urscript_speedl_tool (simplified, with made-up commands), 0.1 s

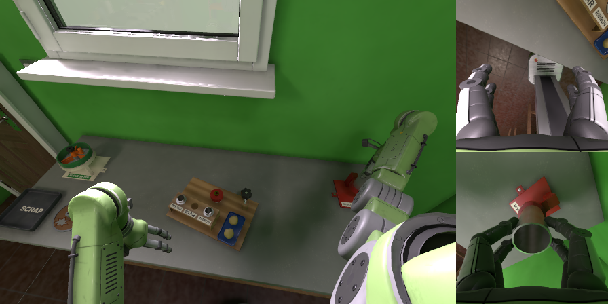R 558 629 465, 0 100 0, 65 0 76, 39, tips 19 -28 146, 18 27 146, -18 28 146, -18 -28 146. L -249 601 182, 0 100 0, 98 0 22, 126, tips 18 74 147, 18 -74 147, -18 -74 147, -18 74 147. Base. Camera 803, 0 73 68, 100 0 0

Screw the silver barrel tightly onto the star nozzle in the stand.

right: speedl(in_tool([0.003, 0.002, 0.000, 0.02, -0.02, 1.79]), a=5)
right: rq_move(203)
right: set_thumb([0.005, -0.085, 0.025])
right: set_index([-0.005, 0.126, 0.040])
right: set_middle([-0.005, 0.126, 0.040])
right: set_ring([-0.005, -0.130, 0.045])
left: speedl(in_tool([0.000, 0.000, 0.000, 0.00, 0.00, 0.00]), a=5)
left: rq_move(0)
left: set_thumb([0.000, 0.000, 0.000])
left: set_index([0.000, 0.000, 0.000])
left: set_middle([0.000, 0.000, 0.000])
left: set_ring([0.000, 0.000, 0.000])
set_base([0.000, 0.000, 0.00])
